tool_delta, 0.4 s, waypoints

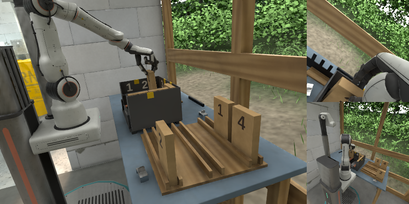R -48 203 1234, 20 98 5, 94 -20 27, 24, tips 21 43 177, 34 88 178, 9 88 178, -15 60 80, -32 60 73. Base. Camera 475, -4 32 95, 99 11 0

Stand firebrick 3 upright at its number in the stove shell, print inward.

R496528505503499501485t503533488i497484494m499485493r500500500l501500500
